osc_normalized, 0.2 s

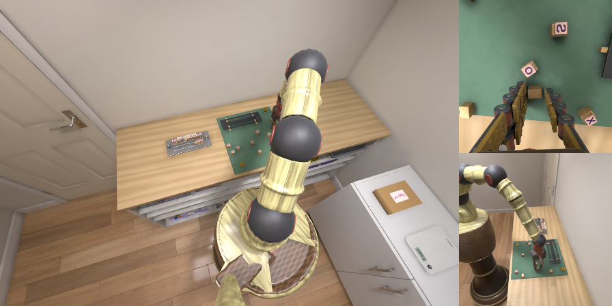R 403 -507 46, 0 1 -100, 97 -24 0, 28. Base. Camera 28 143 1016, 38 -30 -88, -62 -79 0

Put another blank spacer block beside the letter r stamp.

[-0.002, -0.002, -0.027, 0.004, 0.004, -0.001, 0.74, 0.000, 0.000, 0.000]
